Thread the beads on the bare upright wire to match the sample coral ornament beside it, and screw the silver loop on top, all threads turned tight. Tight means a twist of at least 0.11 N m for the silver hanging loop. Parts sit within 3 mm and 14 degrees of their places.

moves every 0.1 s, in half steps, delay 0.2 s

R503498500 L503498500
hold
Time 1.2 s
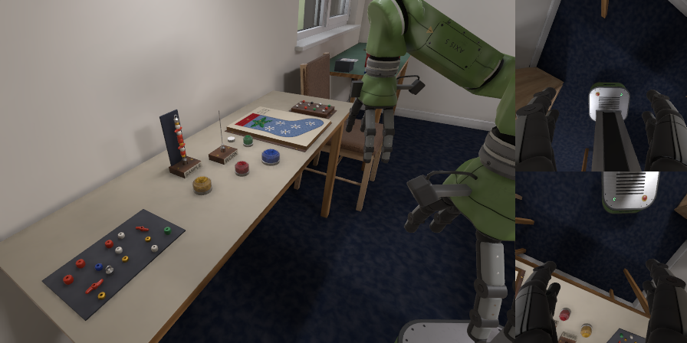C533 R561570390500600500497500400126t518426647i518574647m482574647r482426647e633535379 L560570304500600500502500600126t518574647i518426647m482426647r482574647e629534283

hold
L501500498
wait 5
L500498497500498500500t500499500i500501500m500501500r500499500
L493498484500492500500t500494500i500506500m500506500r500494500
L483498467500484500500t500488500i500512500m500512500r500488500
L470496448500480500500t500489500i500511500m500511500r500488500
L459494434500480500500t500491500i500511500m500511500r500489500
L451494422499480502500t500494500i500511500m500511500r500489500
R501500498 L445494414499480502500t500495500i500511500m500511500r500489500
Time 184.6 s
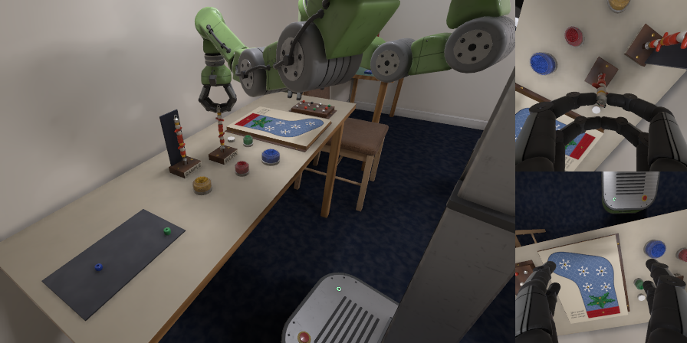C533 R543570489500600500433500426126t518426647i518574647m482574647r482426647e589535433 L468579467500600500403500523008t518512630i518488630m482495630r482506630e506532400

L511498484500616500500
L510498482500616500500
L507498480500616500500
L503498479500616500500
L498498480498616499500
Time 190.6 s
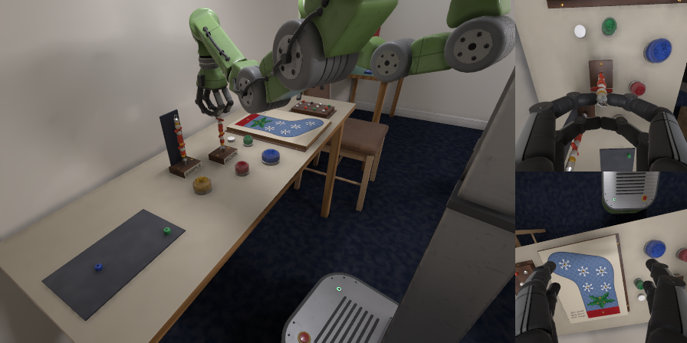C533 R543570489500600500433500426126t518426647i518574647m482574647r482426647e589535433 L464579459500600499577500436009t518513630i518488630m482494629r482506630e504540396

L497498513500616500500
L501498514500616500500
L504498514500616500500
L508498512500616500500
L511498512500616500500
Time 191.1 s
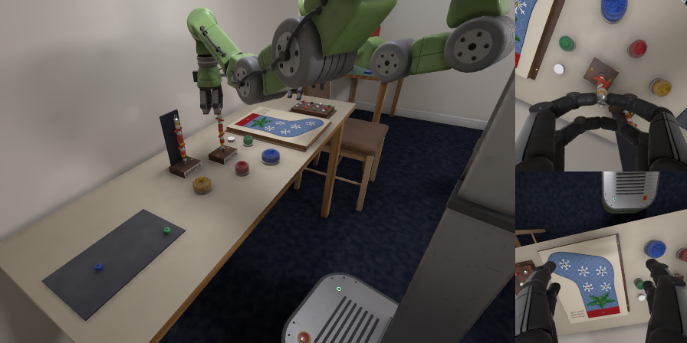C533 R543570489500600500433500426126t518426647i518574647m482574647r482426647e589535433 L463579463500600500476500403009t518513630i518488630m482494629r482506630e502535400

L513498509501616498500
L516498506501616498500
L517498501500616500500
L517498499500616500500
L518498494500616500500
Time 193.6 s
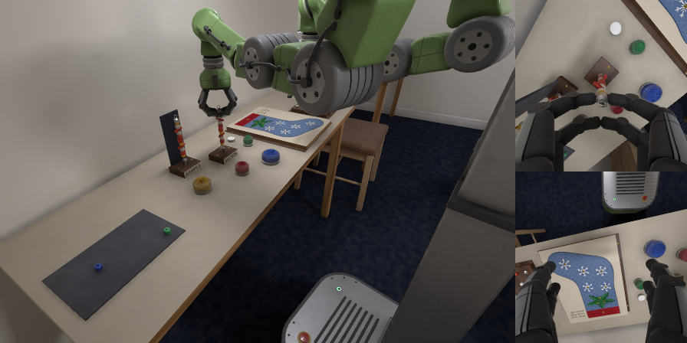C533 R543570489500600500433500426126t518426647i518574647m482574647r482426647e589535433 L468579458500600500597500523013t518515630i518486630m482492629r482508630e508527392

L513498509500388500500t500503500i500496500
L512498513500382500500i500499500
L511498515500382500500t500499500
L505500515500382500500
L500498516500382500500
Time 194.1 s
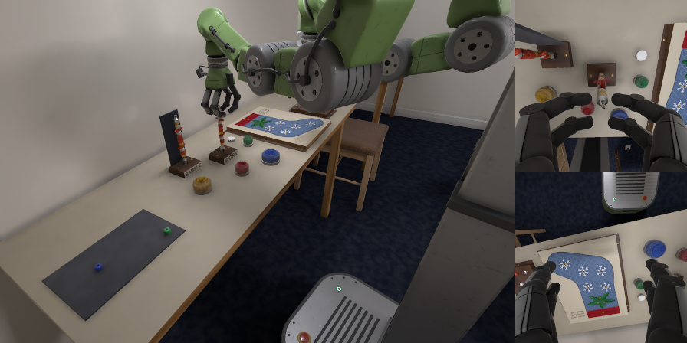C533 R543570488500600500433500426126t518426647i518574647m482574647r482426647e589535433 L471579460500600500548500588024t518520630i518480630m482482630r482518630e509530393

L497498516500382500500
L494498513500382500500
L491498511500382500500
L487498510502382501500
L485498505502380501500
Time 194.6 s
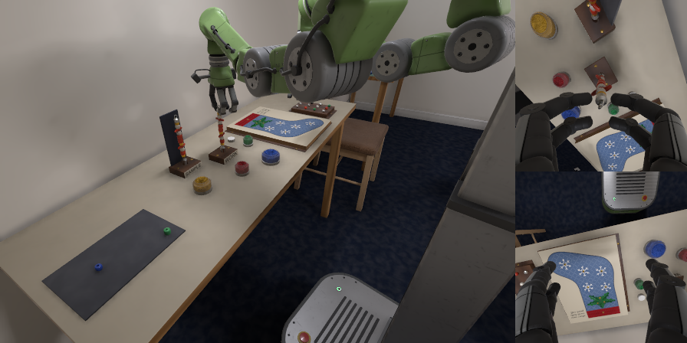C533 R543570489500600500433500426126t518426647i518574647m482574647r482426647e589535433 L471579465500600500438501579023t518519630i518481630m482481630r482519630e507532399

L485498503500382500500
L483498499500380500500
L483498496500382500500
L484500491500382500500
L485498490500380500500
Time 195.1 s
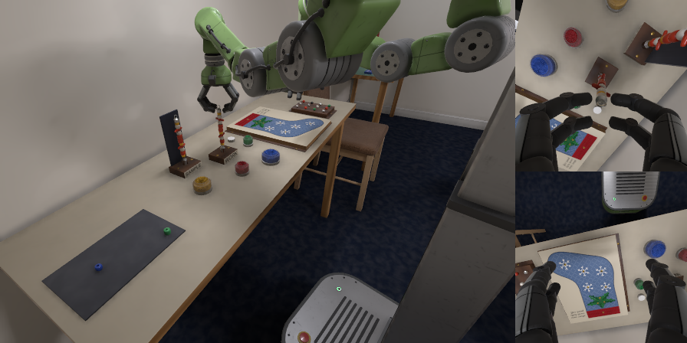C533 R543570489500600500433500426126t518426647i518574647m482574647r482426647e589535433 L467579467500600500400500494023t518519630i518481630m482481630r482519630e504533401

L487498484500382500500
L490498481500382500500
L494498479500382500500
L497498479500382500500
L501498480500382500500
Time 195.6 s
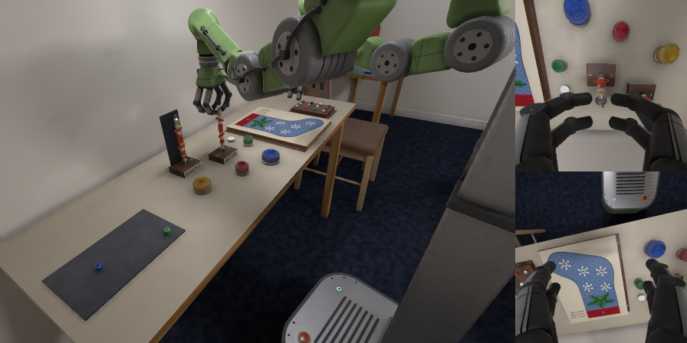C533 R543570489500600500433500426126t518426647i518574647m482574647r482426647e589535433 L463579464500600500466500406023t518519630i518481630m482481630r482519630e502536399

L506498481500382500500
L510500482500382500500
L513500482500384500500t500496500i500503500m500503500r500497500
L512498486500398500500t500495500i500504500m500505500r500495500
L511498491500416500500t500495500i500505500
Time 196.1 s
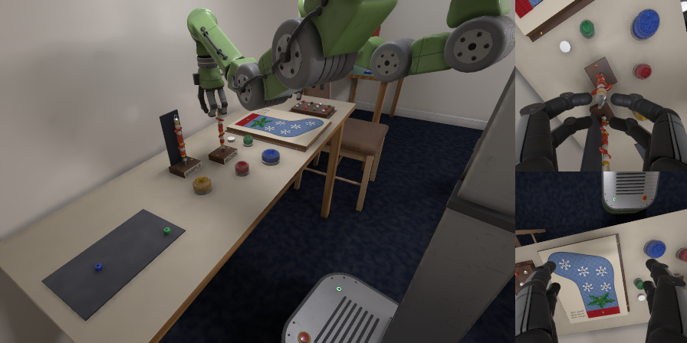C533 R543570489500600500433500426126t518426647i518574647m482574647r482426647e589535433 L464579460500600500557500418023t518519630i518481630m482481630r482519630e503539397

L510498495500442500500i500505500m500505500r500495500
L507498495500462500500t500502500i500505500m500505500r500495500
L504498495500480500500i500505500m500505500r500495500
Li500499500m500505500r500495500
Lm500505500r500495500
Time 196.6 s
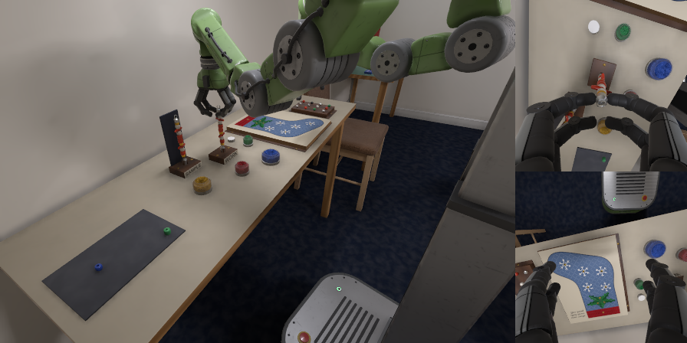C533 R543570489500600500433500426126t518426647i518574647m482574647r482426647e589535433 L466579458500600500596500473013t518516630i518487631m482488630r482512630e505542395

L503498497m500505500r500495500
Lt500498500i500502499m500501499r500499499
Lt500494499i500508497m500505497r500495497
Lt500491496i500513494m500509493r500491493
Lt500492496i500514493m500511493r500489493
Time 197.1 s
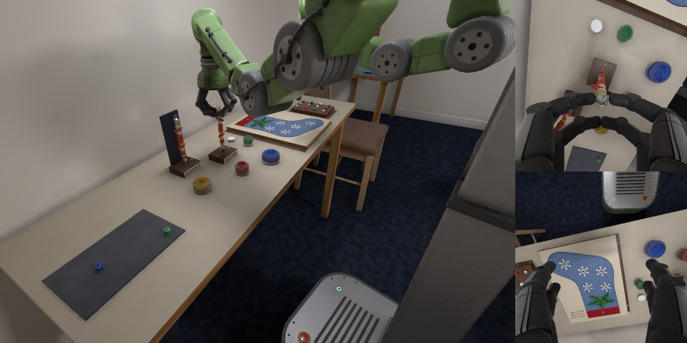C533 R543570489500600500433500426126t518426647i518574647m482574647r482426647e589535433 L466579458500600500597500475015t518516630i518486631m482493631r482507631e505542395

hold
L503496497t500492496i500513493m500511494r500489494
hold
hold
L501496498500512500500t500487491i500521486m500519486r500481486
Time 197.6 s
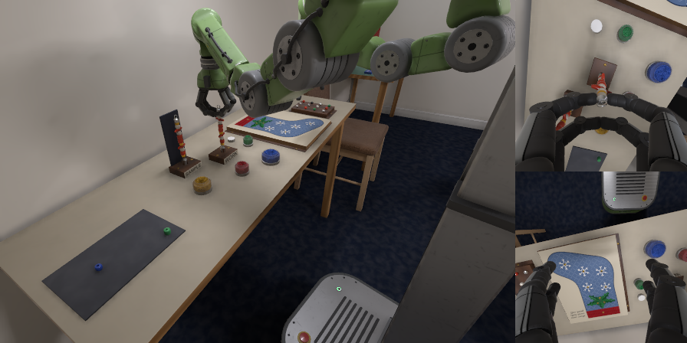C533 R543570489500600500433500426126t518426647i518574647m482574647r482426647e589535433 L466579458500600500597500474009t518513630i518488630m482494629r482506629e505542395

L498496499500530500500t500481486i500529477m500527477r500473477
L494496500500552500500t500481486i500530476m500527476r500472476
L492496503500574500500t500480486i500531476m500528476r500472476
L491496508502592501500
L491496511502606501500
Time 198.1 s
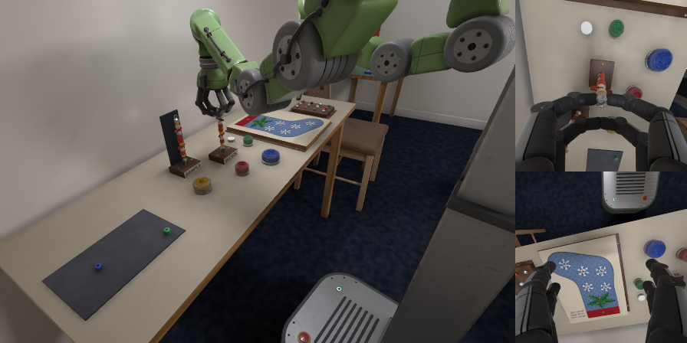C533 R543570489500600500433500426126t518426647i518574647m482574647r482426647e589535433 L465580458500600499582500443007t518512630i518489630m482495629r482505629e504541396

L494496513500614500500t500480485
L497496516500616500500
L500496516500616500500
L504496514500616500500
L508496515501616498500
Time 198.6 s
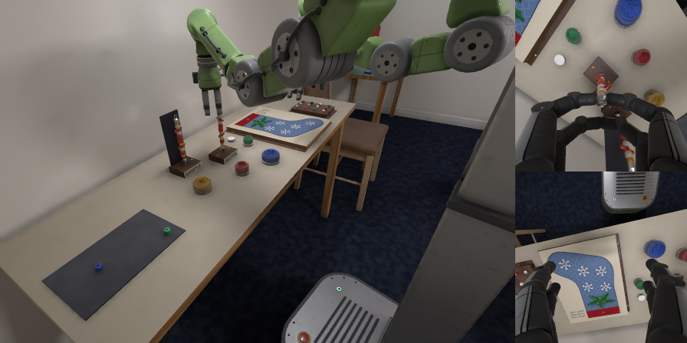C533 R543570489500600500433500426126t518426647i518574647m482574647r482426647e589535433 L463580462500600500507500400007t519512630i518489630m482495629r482505630e503537398

L511498512501616498500
L513496509502616501500
L518496507502616501500
L517498504500616500500
L518498500500616500500
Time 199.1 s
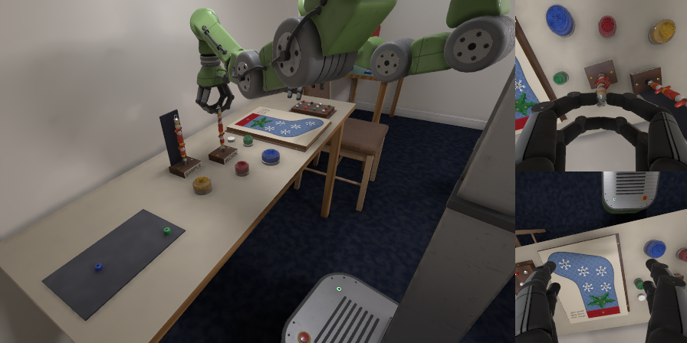C533 R543570489500600500433500426126t518426647i518574647m482574647r482426647e589535433 L465580466500600500412500452007t519512630i518489630m482495629r482505630e504533401

L520498496500616500500
L519498493500616500500
L518498489500616500500
L515498486500616500500
L511498484500616500500
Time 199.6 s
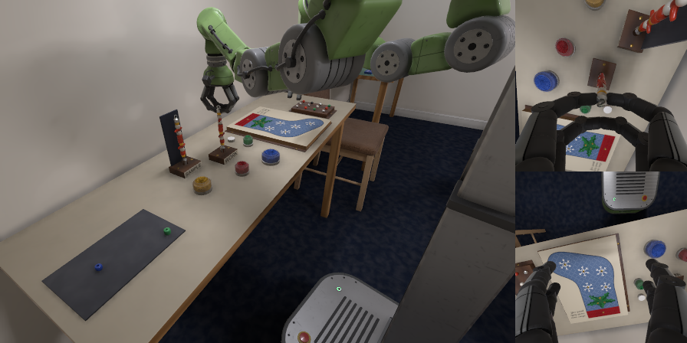C533 R543570489500600500433500426126t518426647i518574647m482574647r482426647e589535433 L470580466500600500414500551007t519512630i518489630m482495629r482505630e506532399

L510498482500616500500
L506498481500616500500
L503498479500616500500
L498498480500616500500
L496498480500616500500
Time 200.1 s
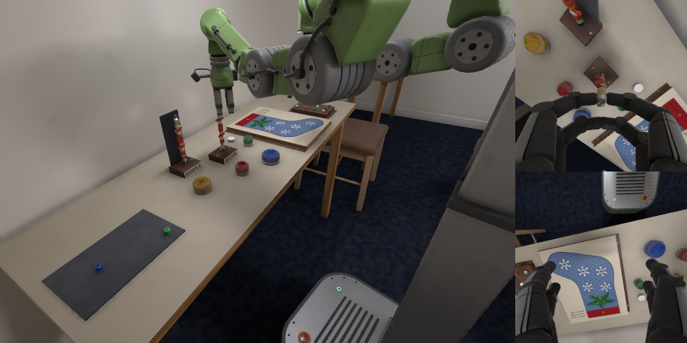C533 R543570488500600500433500426126t518426647i518574647m482574647r482426647e589535433 L472580462500600500501500600007t519512630i518489630m482495629r482505630e509532395

L492498482500616500500
L489498485500616500500t499481486i501529477m500527477r500473477
L488498487500610500500t500490494i500516491m500515491r500485491
L488498490500602500500t501500500i500501500m500501500r500499500
L490498494500582500500t501501500i500499500m500499500r500501500
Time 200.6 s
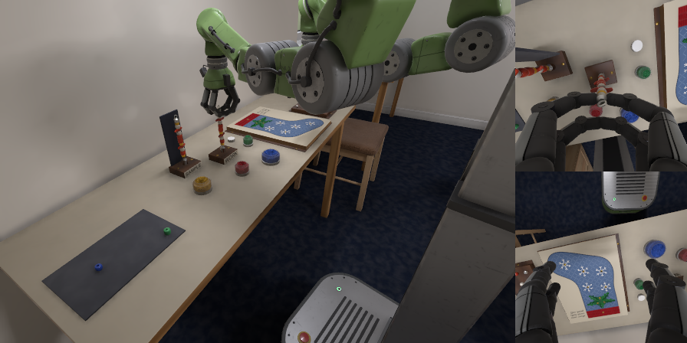C533 R543570488500600500433500426126t518426647i518574647m482574647r482426647e589535433 L470580458500600500586500551007t518512630i518489630m482495629r482505630e508528392

L493498496500562500500t500501499r500501499
L497498497500528500500t500502499i500499499m500499499r500501499
L503498497500492500500t500503499i500499499m500498499r500502499
L508498499500458500500t500509501i500493499m500488500r500511500
L513500500500432500500t499506500i500492499
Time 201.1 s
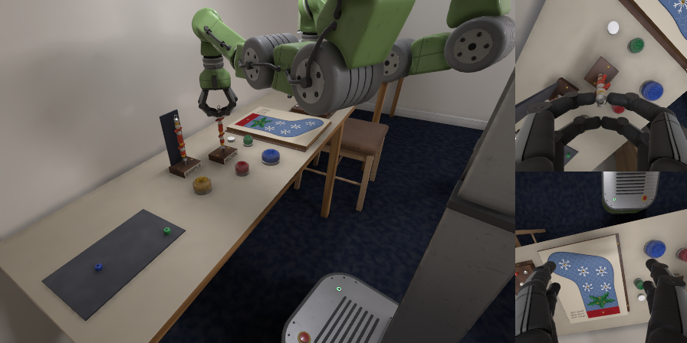C533 R543570489500600500433500426126t518426647i518574647m482574647r482426647e589535433 L468579458500600500599500513014t519516630i518486631m482493630r482508630e508526392

L513500503500412500500t499502500i500495500r500509501
L513500506500398500500i500499501m500496501
L512498510500392500500i500501500e501506511
L511498512500388500500i500501500
L508498515500388500500i500501500m500499500
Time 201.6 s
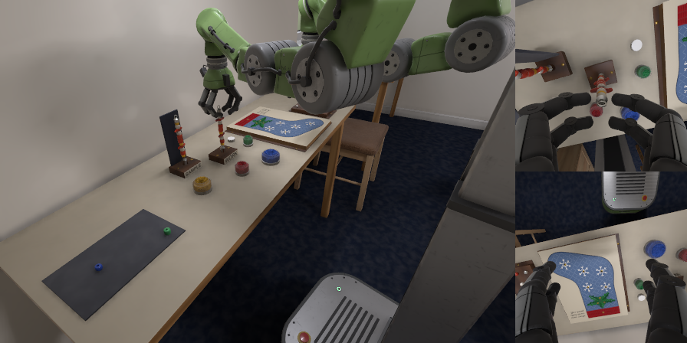C533 R543570489500600500433500426126t518426647i518574647m482574647r482426647e589535433 L471580459500600500561500579025t518520630i518480631m482481631r482519631e509529393

L505498515500388500500
L501498514500388500500
L498498514500386500500
L494498513500388500500
L490498512502388501500
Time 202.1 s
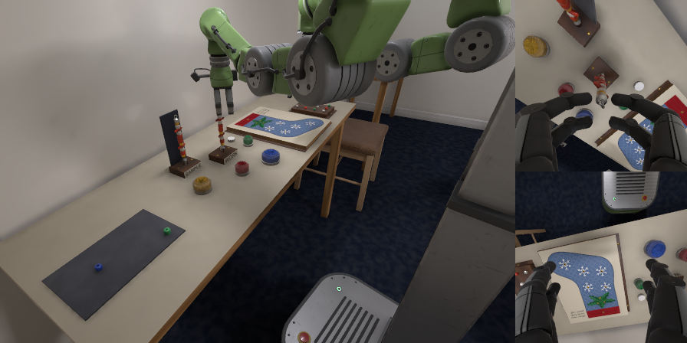C533 R543570489500600500433500426126t518426647i518574647m482574647r482426647e589535433 L472580464500600500465500594024t518520630i518480631m482481631r482519631e508531397

L488500508500388500500
L486498507500386500500
L485496503500388500500
L483498499500388500500
L483498496502388501500
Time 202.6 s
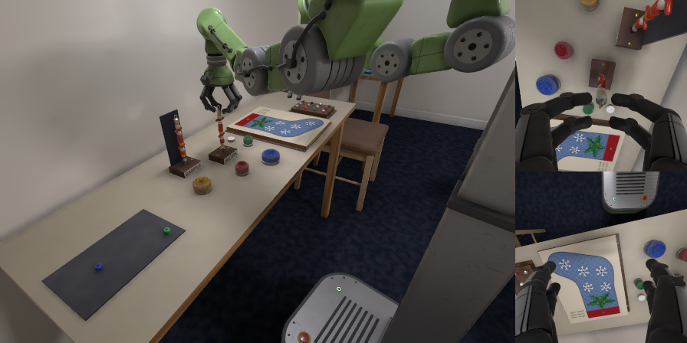C533 R543570489500600500433500426126t518426647i518574647m482574647r482426647e589535433 L468579467500600500402500520023t518520630i518480631m482481631r482519631e505532400

L484498494502388501500i500501500m500501500r500499500
L487498491500396500500t500495500i500505500m500505500r500495500
L491498489500412500500
L493498489500432500500i500505500m500505500r500495500
L497500492500452500500t500497501i500505500m500505500r500495500
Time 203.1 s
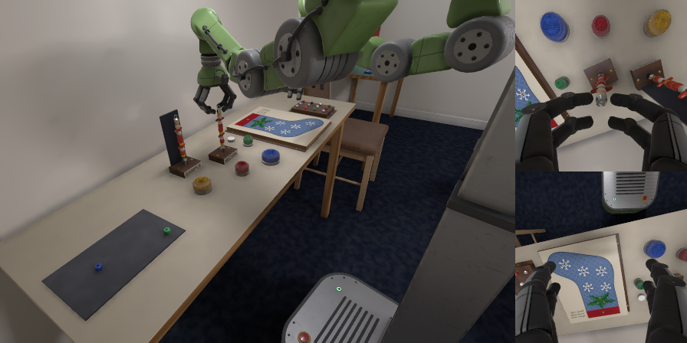C533 R543570489500600500433500426126t518426647i518574647m482574647r482426647e589535433 L465579466500600500421500439018t518517630i518483631m482483631r482517631e503533401

L498498493500474500500i500505500m500505500r500495500
L500498494500490500500t500499500i500500499m500505500r500495500
Lt500502499i500499499m500505500r500495500
Lm500505500r500495500
Lm500505500r500495500
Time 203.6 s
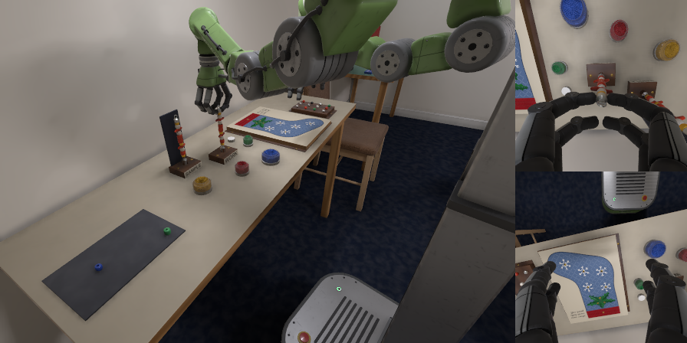C533 R543570489500600500433500426126t518426647i518574647m482574647r482426647e589535433 L464579465500600500443500418013t518515631i518486631m482491631r482509631e503534400

L503498500500512500500t500490496i500513493m500511492r500489492
L503498503500530500500t500482490i500524484m500521482r500479482
L506498505500554500500t500479486i500529476m500527474r500474474
L509496505500578500500i500528478m500526476r500474476
L513496506500598500500t500480487i500529478m500528476r500472476
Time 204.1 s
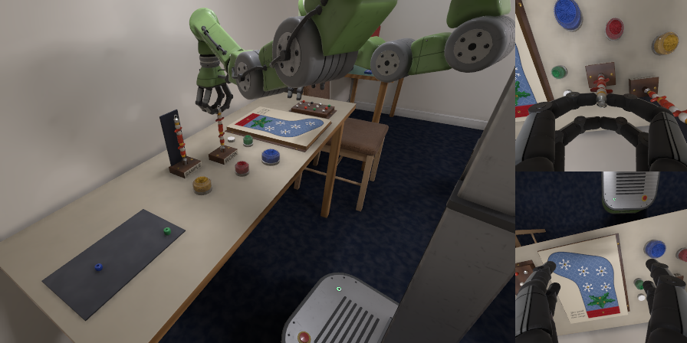C533 R543570489500600500433500426126t518426647i518574647m482574647r482426647e589535433 L464580465500600500432500427008t518512629i518488629m482494630r482506630e503534400

L517496504500610500500t501481487r500473477
L520496501501618498500
L521496497501622498500
L519498493500620500500
L518498489500620500500
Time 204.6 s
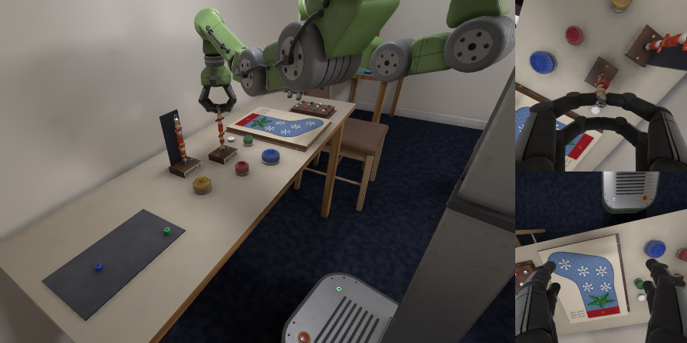C533 R543570489500600500433500426126t518426647i518574647m482574647r482426647e589535433 L468580467500600500402500522007t520511629i518488630m482495629r482505629e505532400

L514498483500620500500
L513498482500620500500
L508498481500622500500
L505498478500622500500
L500498479500620500500
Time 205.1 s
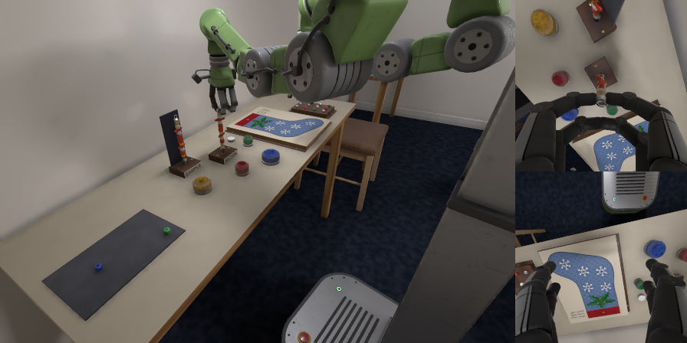C533 R543570489500600500433500426126t518426647i518574647m482574647r482426647e589535433 L472580463500600500473500596007t520511629i518488630m482495629r482505629e508532396

L497498479500620500500
L491498479500622500500
L489498482500622500500i501528479m500526479r500474478
L486498485500614500500t499490494i500516491m500514491r500486491
L485498490500604500500t500500499i500501500m500501500r500499500
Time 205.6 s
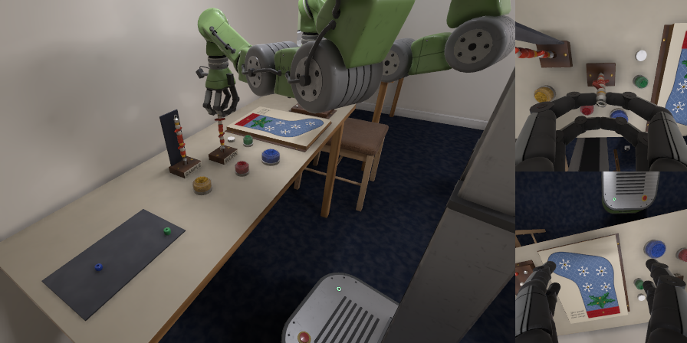C533 R543570489500600500433500426126t518426647i518574647m482574647r482426647e589535433 L471580459500600500573500569007t520511630i518488630m482495629r482505629e509529392

L488498492500586500500t500501500i500499500m500499500r500501500
L491500495500566500500t500501500m500499500
L495500496500530500500t500501499i500499499m500499499r500501499
L503500497500490500500t500502499i500498499m500498499r500502499
L508498499500454500500t500508501i500492500m500489500r500511500
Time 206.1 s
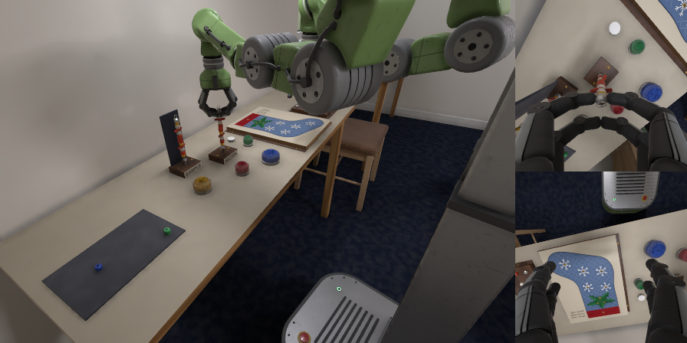C533 R543570489500600500433500426126t518426647i518574647m482574647r482426647e589535433 L468580458500600500600500509012t520514630i518486630m482493630r482507630e507525392

L513498500500430500500t499509501i500493500m500489501r500511501
L513498503500410500500t499504500i500496500m500491501r500509501
L515500507500394500500t499499500i500500501
L514498512500386500500r500502500
L510498513499382502500t500498500m500499500
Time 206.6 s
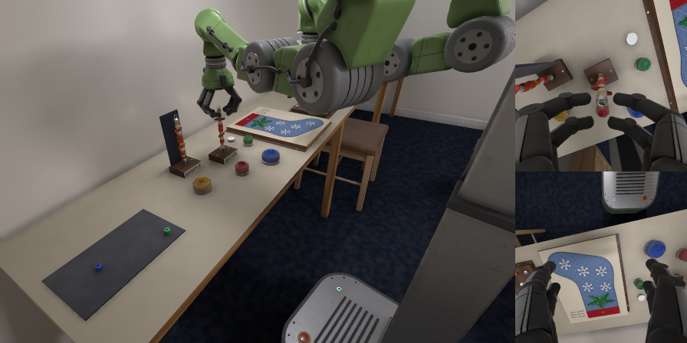C533 R543570488500600500433500426126t518426647i518574647m482574647r482426647e589535433 L470580459501600500573500568026t519521630i518479630m482482630r482518630e508529392

L507498514500382500500i500501500
L504500514500382500500
L500498516500382500500
L497496516500384500500
L493498515502382501500
